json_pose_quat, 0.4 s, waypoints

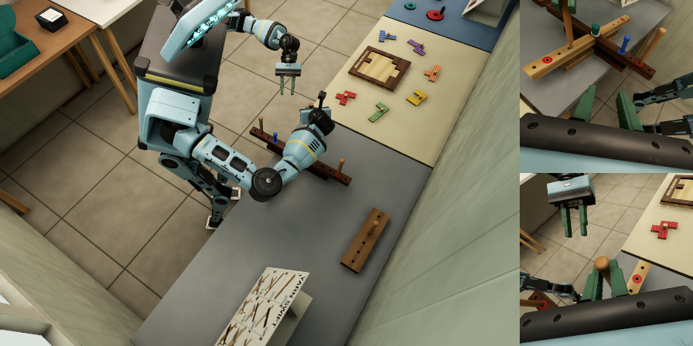R 477 27 190, -14 81 -57, 99 17 0, 13. L 380 162 143, 0 -83 -55, -100 0 0, 34. Base. Camera 382 -891 1240, -7 50 -86, 100 8 -4
{"right": {"position": [0.477, 0.027, 0.190], "rotation": [0.352, -0.572, -0.678, -0.298], "gripper": 0.013}, "left": {"position": [0.380, 0.162, 0.143], "rotation": [0.335, 0.621, -0.625, 0.334], "gripper": 0.034}, "base": [0.000, 0.000, 0.000]}

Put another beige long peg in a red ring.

{"right": {"position": [0.483, 0.030, 0.190], "rotation": [0.352, -0.573, -0.677, -0.299], "gripper": 0.012}, "left": {"position": [0.380, 0.161, 0.143], "rotation": [0.333, 0.622, -0.624, 0.336]}}
